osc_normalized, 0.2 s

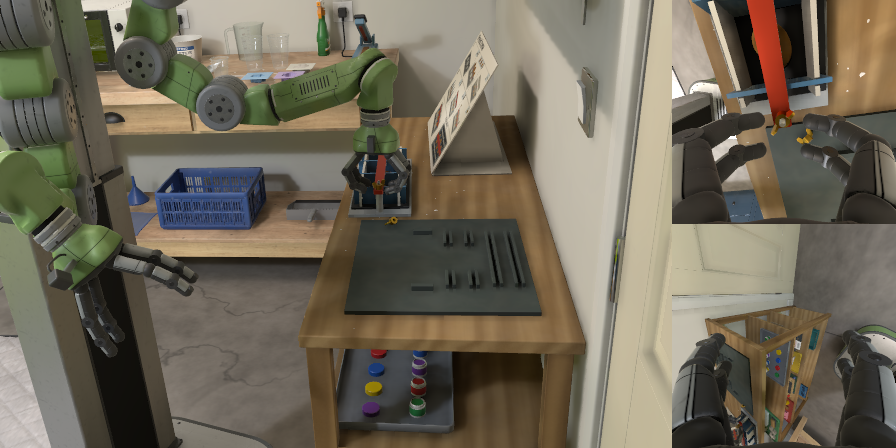R 335 -313 129, 56 22 -80, -73 -32 -60, 126, tips 18 -74 147, 18 74 147, -18 74 147, -18 -74 147. L 437 325 63, -1 0 -100, 99 12 -1, 37, tips 18 26 131, 18 -27 131, -18 -27 130, -18 27 130. Base. Camera 937 -977 640, -38 82 -42, 92 39 -6

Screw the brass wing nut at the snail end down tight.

[0.000, 0.000, 0.000, 0.000, 0.000, 0.000, -1.00, 0.000, 0.000, 0.000, 0.000, 0.000, 0.000, 0.000, 0.000, 0.000, 0.000, 0.000, 0.000, 0.042, 0.014, -0.001, -0.002, -0.004, 0.659, 0.41, -0.002, -0.002, -0.006, 0.000, 0.000, 0.000, 0.000, 0.002, 0.007, 0.000, -0.008, 0.001, 0.000, 0.000, 0.000]
